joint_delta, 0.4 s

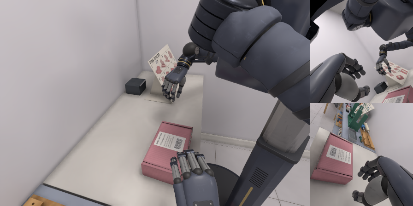R joints 42 19 -74 119 59 -61 -14, 282 118 177, -3 17 -98, -17 97 18, 35, tips 15 22 124, 21 71 125, 4 72 125, -13 72 122, -28 74 109. L joints -67 0 58 93 152 -113 -116, -1 360 217, 72 -54 -44, -35 26 -90, 26, tips 15 -26 125, 21 -67 125, 4 -67 125, -12 -68 122, -27 -70 109. Torso joints 784. Base. Camera -113 552 543, 65 -51 -56, -64 -77 -4

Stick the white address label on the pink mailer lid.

done
